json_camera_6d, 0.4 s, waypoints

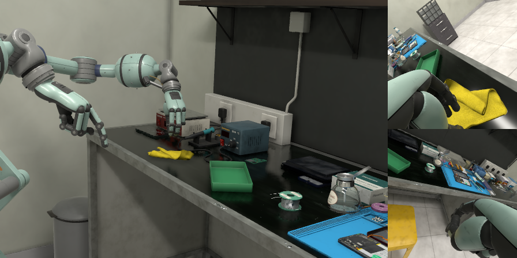R -250 30 980, -3 97 23, 99 5 -10, 0, tips 33 78 94, 29 109 121, 5 40 64, -10 38 59. L -76 7 1603, -5 97 23, -35 -23 91, 22, tips 16 -28 125, 24 -65 126, 6 -65 125, -10 -40 66. Camera 460, 4 -97 -23
{"right": {"position": [-0.250, 0.030, 0.980], "rotation": [0.104, -0.228, 0.968, 0.994, 0.049, -0.096], "gripper": 0.000, "thumb": [0.033, 0.078, 0.094], "index": [0.029, 0.109, 0.121], "middle": [0.005, 0.040, 0.064], "ring": [-0.010, 0.038, 0.059]}, "left": {"position": [-0.076, 0.007, 1.603], "rotation": [-0.934, 0.035, -0.357, -0.355, -0.235, 0.905], "gripper": 0.022, "thumb": [0.016, -0.028, 0.125], "index": [0.024, -0.065, 0.126], "middle": [0.006, -0.065, 0.125], "ring": [-0.010, -0.040, 0.066]}}

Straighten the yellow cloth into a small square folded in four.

{"right": {"position": [-0.250, 0.030, 0.980], "rotation": [0.104, -0.228, 0.968, 0.994, 0.049, -0.096], "gripper": 0.000, "thumb": [0.033, 0.078, 0.094], "index": [0.029, 0.109, 0.122], "middle": [0.005, 0.040, 0.064], "ring": [-0.010, 0.038, 0.059]}, "left": {"position": [-0.073, 0.055, 1.589], "rotation": [-0.980, -0.001, -0.198, -0.193, -0.208, 0.959], "gripper": 0.021, "thumb": [0.015, -0.028, 0.125], "index": [0.024, -0.065, 0.126], "middle": [0.006, -0.065, 0.126], "ring": [-0.010, -0.040, 0.066]}}
